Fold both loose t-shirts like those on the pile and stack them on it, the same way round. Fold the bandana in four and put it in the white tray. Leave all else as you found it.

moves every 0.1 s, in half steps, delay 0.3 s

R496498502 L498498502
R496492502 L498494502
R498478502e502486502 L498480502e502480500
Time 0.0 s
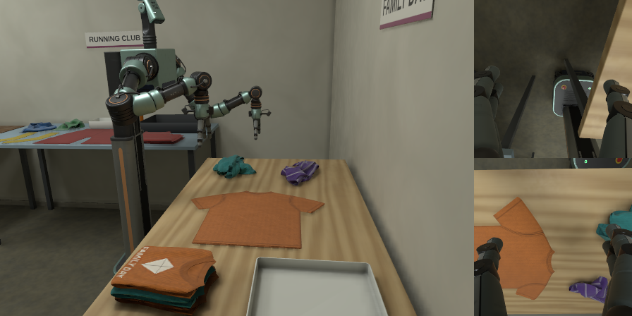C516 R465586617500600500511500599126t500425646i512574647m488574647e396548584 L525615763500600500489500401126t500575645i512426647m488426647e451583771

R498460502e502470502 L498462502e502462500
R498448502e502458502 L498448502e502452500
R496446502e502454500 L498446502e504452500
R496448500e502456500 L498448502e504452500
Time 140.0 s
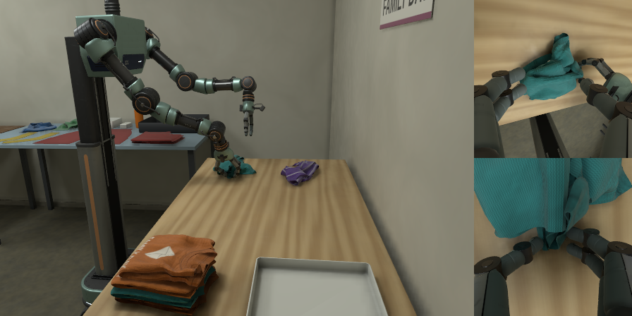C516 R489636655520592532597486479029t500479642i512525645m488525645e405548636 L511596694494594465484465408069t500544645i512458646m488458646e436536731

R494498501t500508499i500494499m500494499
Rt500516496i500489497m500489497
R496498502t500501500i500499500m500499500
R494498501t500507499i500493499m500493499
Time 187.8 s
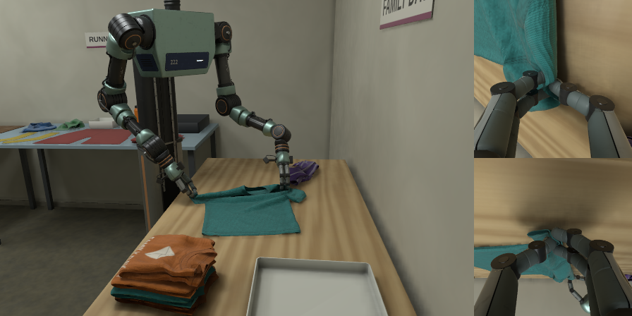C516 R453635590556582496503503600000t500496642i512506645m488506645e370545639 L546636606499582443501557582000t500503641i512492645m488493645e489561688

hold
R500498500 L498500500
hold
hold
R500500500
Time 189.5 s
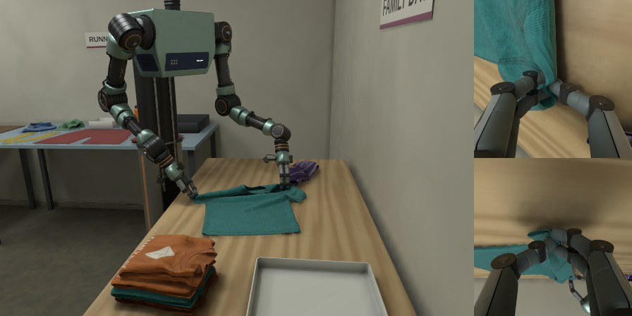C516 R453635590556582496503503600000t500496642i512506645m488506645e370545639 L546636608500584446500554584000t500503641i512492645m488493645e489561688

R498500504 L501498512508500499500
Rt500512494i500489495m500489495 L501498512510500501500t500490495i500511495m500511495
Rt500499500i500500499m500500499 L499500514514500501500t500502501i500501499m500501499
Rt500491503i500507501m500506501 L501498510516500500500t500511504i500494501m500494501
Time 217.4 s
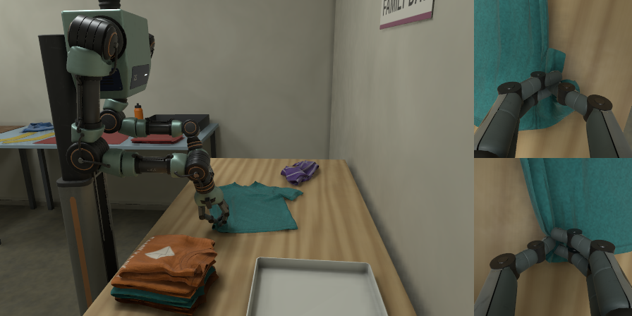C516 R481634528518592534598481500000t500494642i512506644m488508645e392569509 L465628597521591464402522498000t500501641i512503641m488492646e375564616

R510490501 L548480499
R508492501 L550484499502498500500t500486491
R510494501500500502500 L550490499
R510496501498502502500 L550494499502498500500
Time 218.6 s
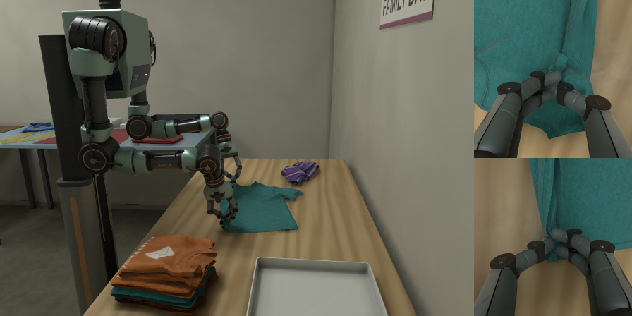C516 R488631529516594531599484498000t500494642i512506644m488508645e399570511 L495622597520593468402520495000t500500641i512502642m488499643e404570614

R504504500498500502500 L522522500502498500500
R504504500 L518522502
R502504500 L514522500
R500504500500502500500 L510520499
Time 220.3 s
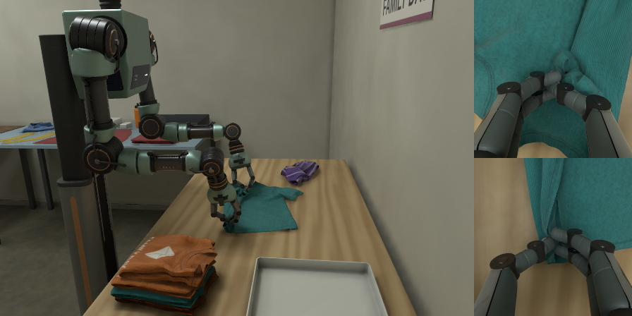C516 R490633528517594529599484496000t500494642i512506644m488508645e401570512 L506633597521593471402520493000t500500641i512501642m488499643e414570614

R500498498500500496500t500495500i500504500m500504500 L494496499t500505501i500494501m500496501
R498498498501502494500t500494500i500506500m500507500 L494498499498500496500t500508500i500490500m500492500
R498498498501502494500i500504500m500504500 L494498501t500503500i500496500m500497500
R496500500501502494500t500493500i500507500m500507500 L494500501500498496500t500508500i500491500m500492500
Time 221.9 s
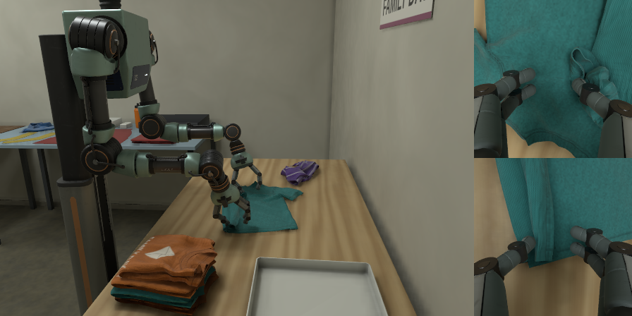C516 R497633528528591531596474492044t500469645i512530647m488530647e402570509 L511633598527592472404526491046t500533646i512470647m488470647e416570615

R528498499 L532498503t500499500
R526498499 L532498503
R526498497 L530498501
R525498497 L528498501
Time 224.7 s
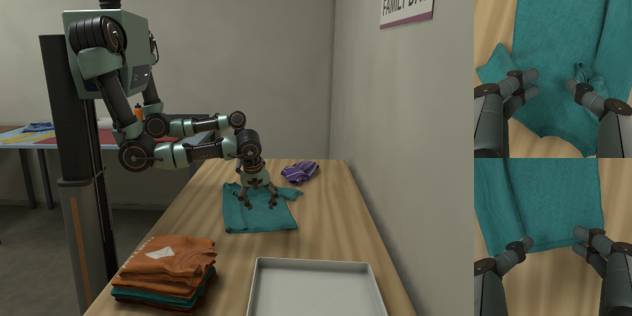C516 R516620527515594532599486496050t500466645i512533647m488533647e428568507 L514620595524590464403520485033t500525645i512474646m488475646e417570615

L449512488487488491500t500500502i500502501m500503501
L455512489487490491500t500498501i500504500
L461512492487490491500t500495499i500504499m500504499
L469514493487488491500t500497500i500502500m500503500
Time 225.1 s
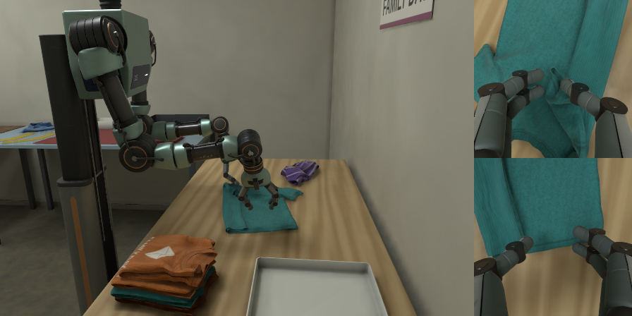C516 R516620527515594532599486496050t500466645i512533647m488533647e428568507 L500623591534584458407524474021t500519644i512481646m488481646e401570614

L474516495487488491500t500497499i500502500m500503499
L482516496487488491500t500490497i500507498m500508498
L486516499487490491500t500497501i500504501m500504501
L492516499i500503501m500502501
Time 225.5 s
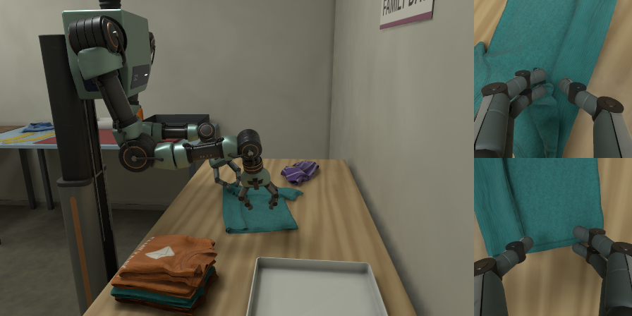C516 R516620527515594532599486496050t500466645i512533647m488533647e428568507 L492626589543577454411528464014t500515645i512484646m488485646e388568615

L496516500t500499500i500501500m500501500
L500520500t500488494i500510496m500509496
L500522500t500501500i500501500m500500501
L498524500m500498501
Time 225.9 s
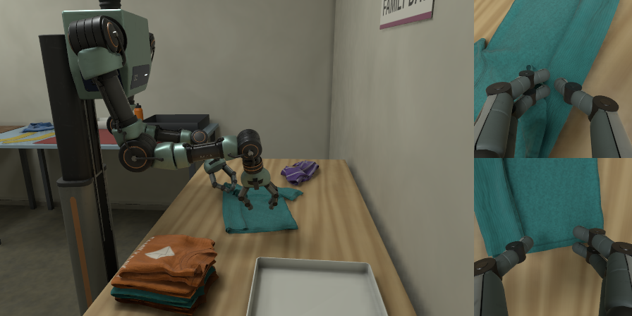C516 R516620527515594532599486496050t500466645i512533647m488533647e428568507 L490629588550571451415529456004t500510644i512488646m488489646e383567616

L498524500500498500500t500510503i500493502m500493502
L500514500t500506502
L502504502502500500500t500505501i500495501m500495501
L504498502504500502500t500505500i500496500m500495500
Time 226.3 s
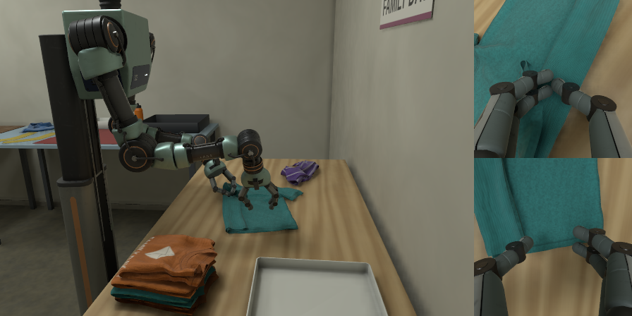C516 R516620527515594532599486496050t500466645i512533647m488533647e428568507 L490634588550571451415529456000t500509644i512491646m488491646e385567616

L504498502504498502500t500506500i500496500m500495500
L504498502t500508500i500495500m500495500
L504498502502498500500t500507500m500496500
L504498502504500502500t500509500i500495500m500495500
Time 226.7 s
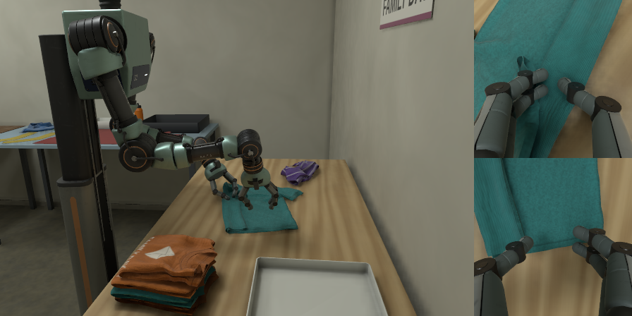C516 R516620527515594532599486496050t500466645i512533647m488533647e428568507 L490636589550572452415529455013t500515645i512485647m488486647e386568616

L504498502504500504500t500509501i500495500m500495500
L506498503502500504500t500510501i500494500m500494500
L506500503501498506500t500510501i500494500m500494500
L504500502501498508500t500511500i500495500m500495500
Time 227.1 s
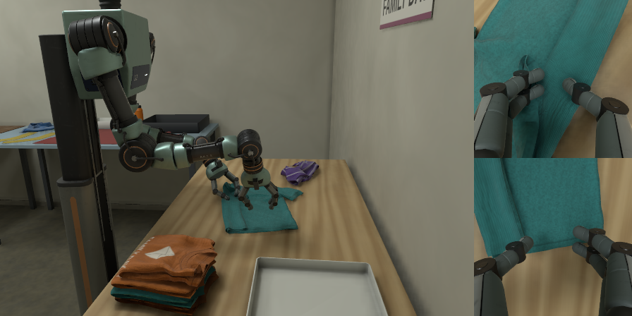C516 R516620527515594532599486496050t500466645i512533647m488533647e428568507 L492636589550573454416529455023t500521645i512481647m488481647e387568616

L504500502501500508500t500511500i500495500m500495500
L504500502499500506500t500511500i500495500m500495500
L504500502499500506500t500511501i500494500m500494500
L504500502501498506500t500509501i500495500m500495500
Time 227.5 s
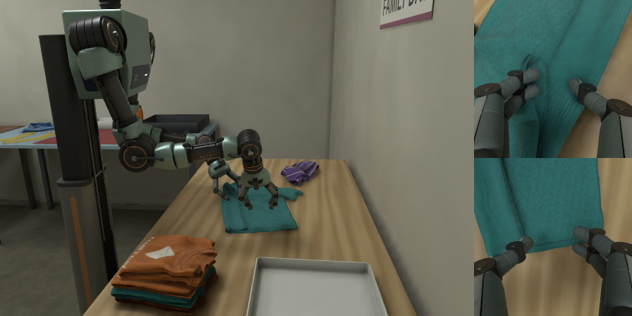C516 R516620527515594532599486496050t500466645i512533647m488533647e428568507 L493635590548575455415527455036t500528645i512475647m488475647e389568616

L504500504501498506500t500510501i500494500m500494500
L504502502501500506500m500495500
L504502502501500506500t500509500i500494500m500494500
L504502502501500506500m500495500
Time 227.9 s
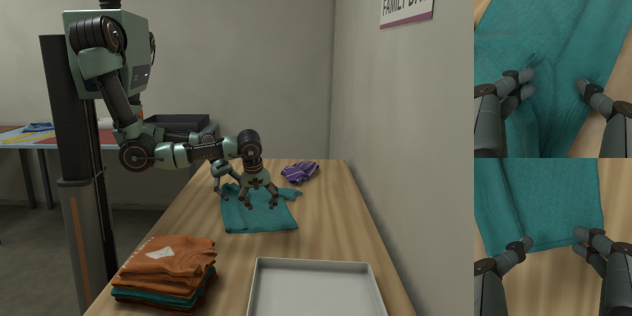C516 R516620527515594532599486496050t500466645i512533647m488533647e428568507 L494635590544578455414522454051t500538645i512469647m488469647e392569616

L504502502501500506500t500508500i500494500m500494500
L504502502502500504500
L504500504502500504500t500507500i500494500m500494500
L504500504504500504500
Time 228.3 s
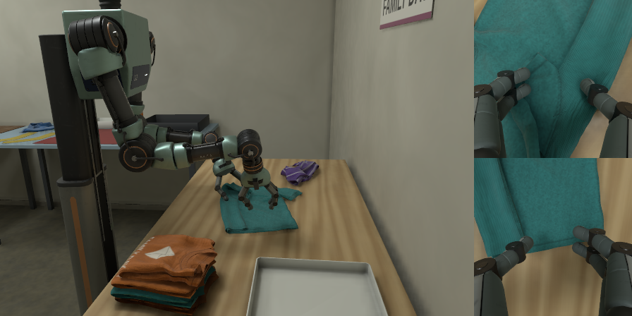C516 R516620527515594532599486496050t500466645i512533647m488533647e428568507 L496635591540580456413518454065t500545645i512463647m488463647e395570617

L504500502504500504500t500507499i500494500m500494500
L504500502
L504500502502498504500t500506499i500494500m500494500
L504500504t500505500
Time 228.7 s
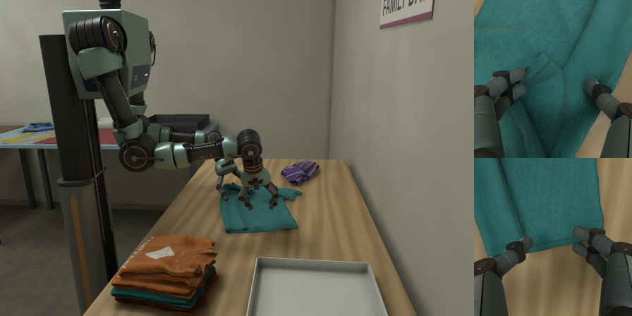C516 R516620527515594532599486496050t500466645i512533647m488533647e428568507 L497635592537582457413515454077t500551645i512457647m488457647e398570617

L506498503504500502500i500495500m500495500
L506498503504500502500t500504500i500495500m500495500
L506500503504500504500t500503500
L506500503t500504500i500495500m500495500
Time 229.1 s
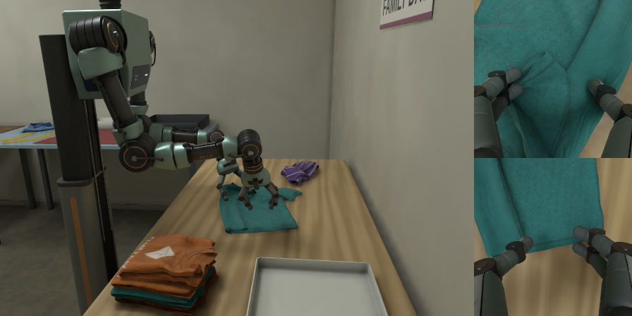C516 R516620527515594532599486496050t500466645i512533647m488533647e428568507 L498636593535584458413513453087t500556645i512451647m488452647e400570617

L506498503502500502500
L504498502502500502500t500504501i500495500m500494500
L504498502504500502500m500496500
L506498503504500502500t500505500i500494500m500494500
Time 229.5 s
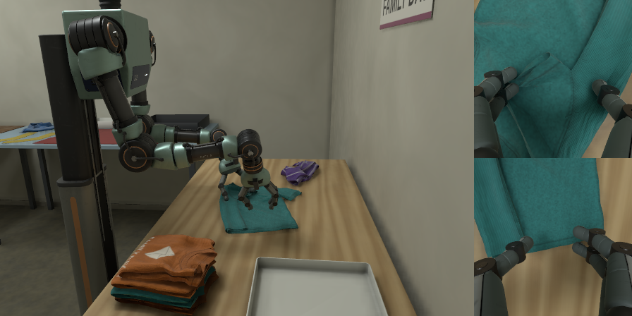C516 R516620527515594532599486496050t500466645i512533647m488533647e428568507 L500636593533585460412512453096t500560645i512447647m488447647e402570617

L506500503502500502500t500503500i500496500
L506500503502498502500t500505499i500494500m500494500
L504498504502498502500
L502498502502500502500t500503500
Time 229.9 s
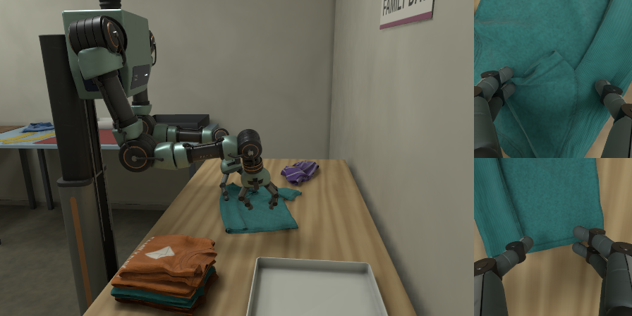C516 R516620527515594532599486496050t500466645i512533647m488533647e428568507 L501636594531587461412511454105t500564645i512442647m488442647e404571616

hold
hold
Lt500499500
hold
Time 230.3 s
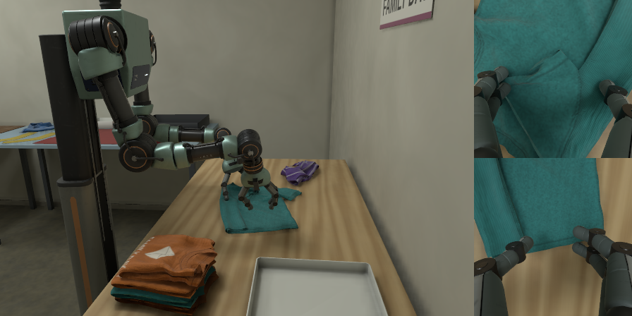C516 R516620527515594532599486496050t500466645i512533647m488533647e428568507 L502636595529588462412509453117t500570644i512436647m488436647e406571616

hold
Lt500494501i500502500m500502500
Lt500490503i500505501m500505501
Lt500488503i500506501m500507501
Lt500492502m500505501
Lt500497500i500501500m500501500
Lt500500499
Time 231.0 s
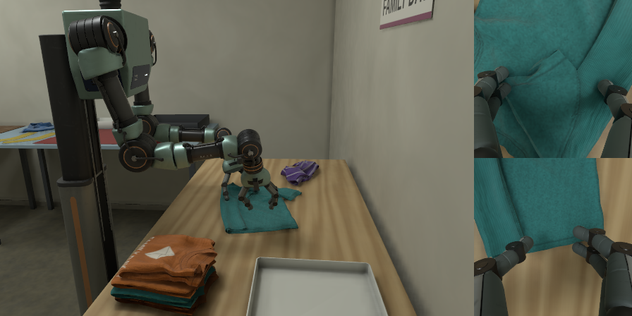C516 R516620527515594532599486496050t500466645i512533647m488533647e428568507 L502636594529588462412509453111t500566645i512437647m488437647e406571616

Lt500501499
Li500499499m500499499
Li500500499
L498492500
L500480500
L502472500i500499500
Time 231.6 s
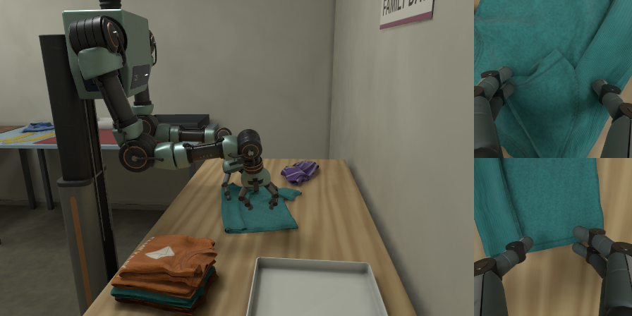C516 R516620527515594532599486496050t500466645i512533647m488533647e428568507 L502636594529588462412509453103t500561646i512441648m488441648e406571616

L504472500t500499500i500500499
L506476499502504500500t500497500i500501500m500501500
L510476499504512502500t500490501i500507501m500507501
L514478500506518505500t500496499i500504500m500504500
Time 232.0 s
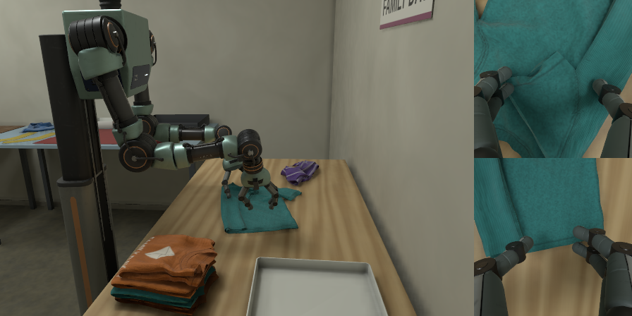C516 R516620527515594532599486496050t500466645i512533647m488533647e428568507 L502633595529588462412509453103t500561646i512441647m488440647e406571616

L518480502507520507500t500500499i500501500m500499500
L520480500507518507500t500496500i500505500m500504500
L524480501506518505500t500500499i500503500m500503500
L526482499506518505500t500497500i500504500m500503500
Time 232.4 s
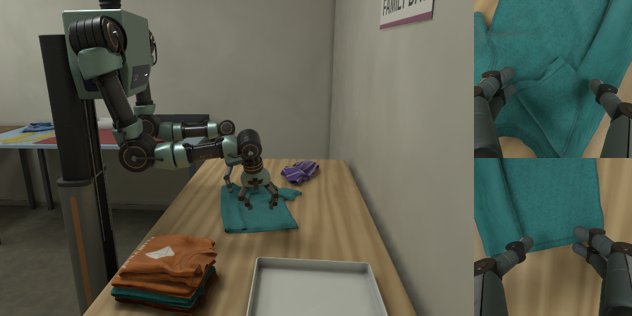C516 R516620527515594532599486496050t500466645i512533647m488533647e428568507 L504628594526589462410509458095t500556646i512444647m488443647e410571616

L530482501508518505500t500498500i500504500m500503500
L534484500508518505500t500497500i500504500m500503500
L540484500506518505500t500496500i500504500m500504500
L542486501505518507500i500504500
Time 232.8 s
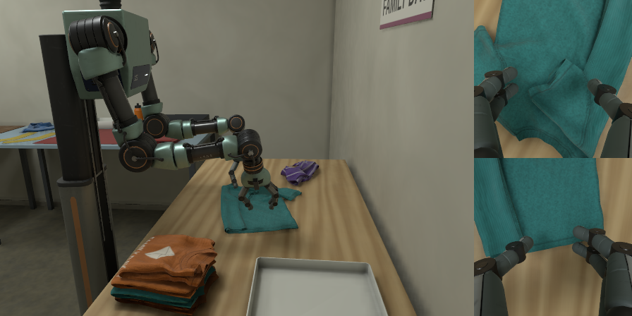C516 R516620527515594532599486496050t500466645i512533647m488533647e428568507 L509625595518592464404507471090t500554646i512448647m488447647e420570616

L544488503507518507500t500497500i500504500m500504500
L548488501508520505500t500492500i500504500m500509500
L550490501506520505500t500497500i500504500m500504500
L538492500506514503500t500498500i500504500m500504500
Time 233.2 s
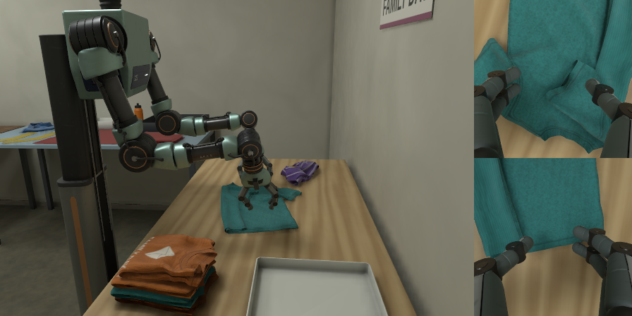C516 R516620527515594532599486496050t500466645i512533647m488533647e428568507 L516622595509594466401504484083t500551646i512452647m488449647e433566615

L516496502t500499500i500504500m500503500
L500498500500500500500
Lt500497500
Li500502500
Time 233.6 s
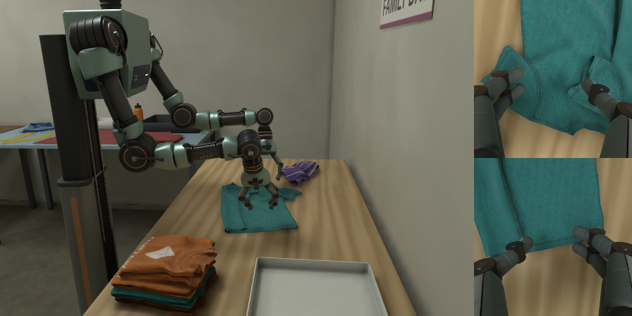C516 R516620527515594532599486496050t500466645i512533647m488533647e428568507 L527620595500596470400500499073t500546646i512456647m488456647e447560615

Lt500497500i500500499 B505501500
Lt500494499i500505499m500505499 B517501500
Lt500499500i500501500m500500499 B531500500
Li500499500m500500499 B542499500
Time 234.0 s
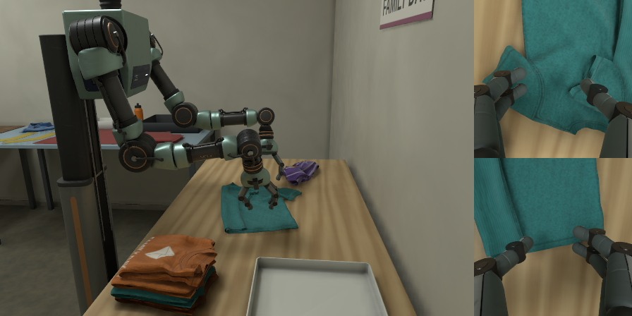C516 R516620527515594532599486496050t500466645i512533647m488533647e428568507 L527620595500596470400500499069t500544646i512459647m488458647e448560615

Lm500498500 B545500500
Li500498500 B539500500
B526500500
hold
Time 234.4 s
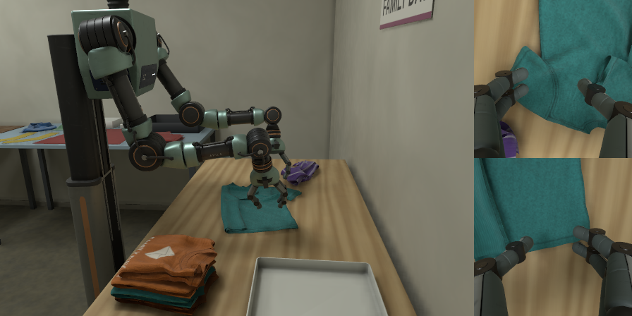C516 R526620528515593532599485496050t500466645i512533647m488533647e439568507 L537620595501596470400500499064t500541645i512461646m488460646e459560615

hold
hold
hold
hold
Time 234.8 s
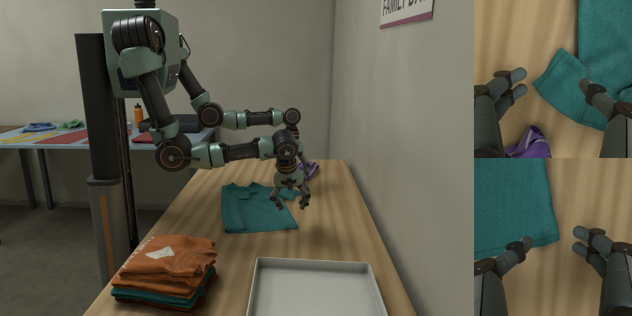C516 R541621527514594532599487496050t500466645i512533647m488533647e450568508 L552621595500596470400499499066t500542646i512459646m488459646e470560615

hold
hold
hold
hold
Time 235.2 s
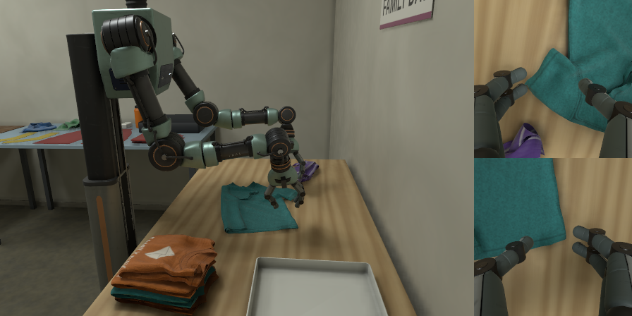C516 R538620527515593532599486496050t500466645i512533647m488533647e450568508 L549620595500596470400500499066t500542646i512459646m488459646e470560615

hold
R501506506500498502500 L508506503502500498500t500498500i500502500m500502500
R505516513500498504500 L519514506504500498500t500496500i500503500m500503500
R506520515498498504500 L521518508506500499500t500488498i500509499m500509499
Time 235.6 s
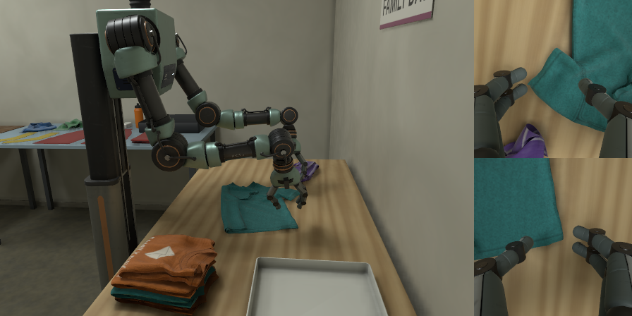C516 R539620527515594532599486496050t500466645i512533647m488533647e450568508 L550620595500596470400500499066t500542646i512459646m488459646e470560615

R505520513498498504500 L517518510506500497500t500495500i500505500m500505500
R501518510497498506500 L513516507506500497500t500497500i500504500m500505500
R499516510497498506500 L512516505504500496500t500496500i500504500m500504500
R501516510500498504500 L512516503504500496500t500498500i500503500m500503500
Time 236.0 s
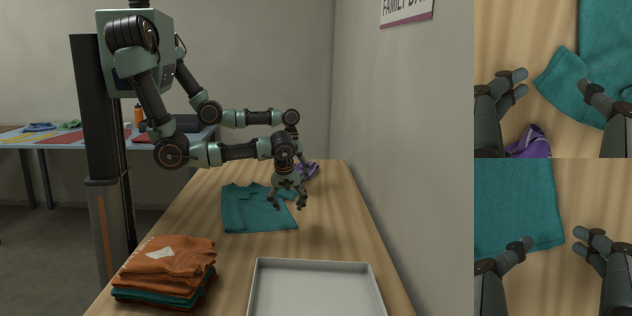C516 R539623529512594532599488497050t500466645i512533647m488533647e452567509 L553623596501596473400501499059t500538645i512462646m488462646e473558615

R501518506500498504500 L510518505506500497500t500495500i500504500m500504500
R502520504498498504500 L506518503506500497500t500487497i500510498m500510498
R500518502498496504500 L502518500504500496500t500498500i500502500m500502500
R498516502 L500518500504500498500t500490498i500508499m500508499
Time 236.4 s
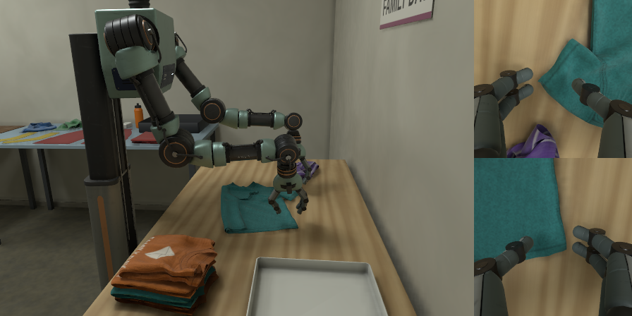C516 R540627532508595531600492499050t500466645i512533647m488533647e455566511 L556627598503597476400503499048t500532645i512468646m488467646e476556615

R498518500 L498518500t500506502i500498502m500498502
R498518500 L498518500i500498501m500498501
R498518500 L496518500
R498518500 L498518500
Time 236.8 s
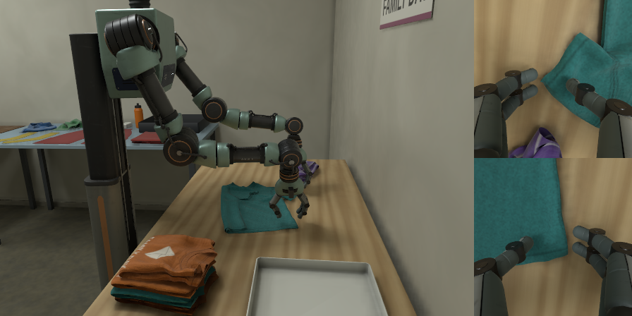C516 R540631532505595530600494501050t500466645i512533647m488533647e458565511 L557631598504598480400504499036t500526644i512473646m488473646e477555614

R498516500 L498516500t500501500
R498510500 L498512500
R498504500t500503500i500497500m500497500 L496506500t500499500
R496500500t500505499i500496499m500496499 Lt500495499i500504499m500504499
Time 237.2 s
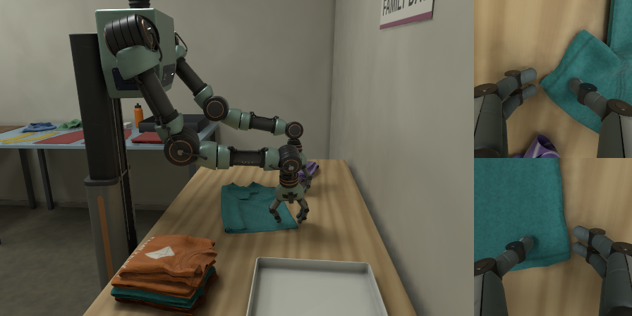C516 R540636532505595530600494501050t500466645i512533647m488533647e459565511 L557636598504598481400504499042t500530646i512472647m488471647e479554614

R492500499t500512498i500491499m500491499 L492502501t500487497i500509498m500509498
R492500499t500521494i500484496m500484496 L490500501500500498500t500479493i500516496m500516496
R492500501500500498500t500525492i500480495m500480495 L490500501t500476491i500519495m500519495
R490498501t500521492i500482495m500481495 L492498499t500481492i500517495m500517495
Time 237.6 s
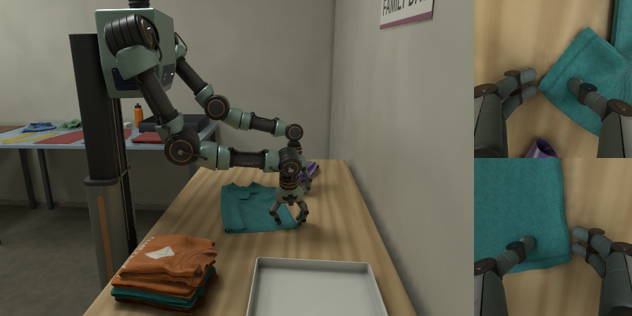C516 R540637532505595530600494501047t500467645i512531646m488531647e459565511 L557637598504598480400504499041t500529645i512472646m488471646e479553615

R490498501500500498500t500512496i500488497 L492496499498500498500t500489497i500511497m500511497
R492498499500500496500t500503501i500495500m500494500 L492496499t500498502i500505500m500505500
R492498499t500497504i500500502m500500502 L492498499500500498500t500502504i500501502m500501502
R490498499498500498500t500495505i500502503m500502503 L492498499500500498500t500503504i500500502m500500502
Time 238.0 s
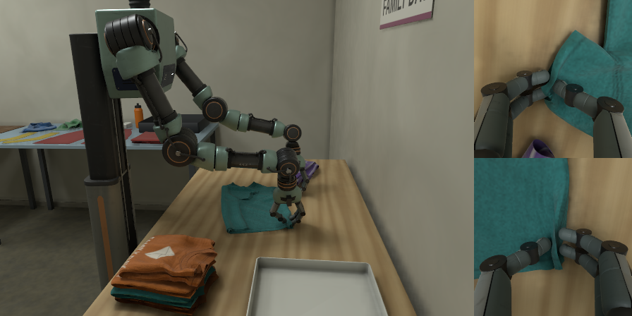C516 R539637532506595530600494501004t500492638i512513642m488513642e457566511 L556638598505598481400505499000t500505637i512490642m488489642e477555614

R490498501498500498500t500497503i500501502m500501502 L492498499500500498500t500503503
R490498501500500496500t500498502 L492498501500500496500t500502502m500500501
R492498501500500496500t500501500i500498500m500498500 L492498501i500501500m500501500
R492498499501500494500t500506498i500494498m500494498 L490498499500500498500t500499500i500502500m500502500
